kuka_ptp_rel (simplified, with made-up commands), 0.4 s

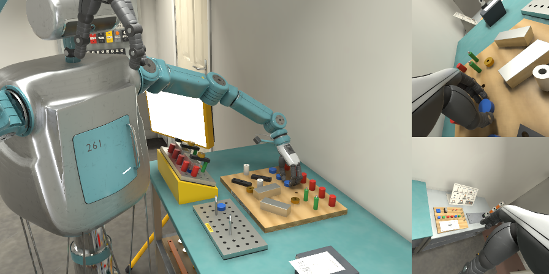R joints 126 40 -61 76 81 -115 34, 452 -280 661, 0 0 -100, 100 0 0, 96, tips 15 -12 123, 21 106 124, 4 106 125. L joints 42 69 -75 40 152 -46 -90, 392 616 40, 0 -1 -100, -91 41 0, 29, tips 15 -25 124, 24 -68 126, 7 -69 125. Torso joints 439. Base. Camera 896 -704 767, -51 78 -37, 84 54 -2

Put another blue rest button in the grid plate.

R: PTP_REL {A1 -0.44, A2 0.24, A3 0.00, A4 0.63, A5 0.06, A6 0.20, A7 0.34}
L: PTP_REL {A1 -1.77, A2 -1.01, A3 2.44, A4 -1.19, A5 -0.79, A6 0.11, A7 -0.74}
L: GRIP(10.1)
L: SET_thumb({thumb_x 0.1, thumb_y -3.3, thumb_z -0.7})
L: SET_index({index_x -0.8, index_y 5.0, index_z -0.7})
L: SET_middle({middle_x 0.0, middle_y 3.0, middle_z -0.8})
SET_torso({t1 2.7})
